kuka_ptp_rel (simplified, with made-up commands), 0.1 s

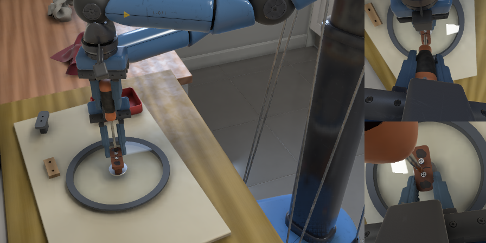R joints 17 7 80 35 -79 -81, 526 -218 64, 30 50 -81, 86 -51 0, 26. L joints -42 49 47 1 -97 -94, 537 -201 223, -1 -1 -100, -69 73 0, 29. Torso joints 843. Base. Camera 972 492 801, -54 -57 -62, -72 69 -1

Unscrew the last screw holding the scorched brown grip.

R: GRIP(0.5)
L: PTP_REL {A1 -0.06, A2 -0.29, A3 0.50, A4 0.01, A5 0.01, A6 0.33}
L: GRIP(0.2)
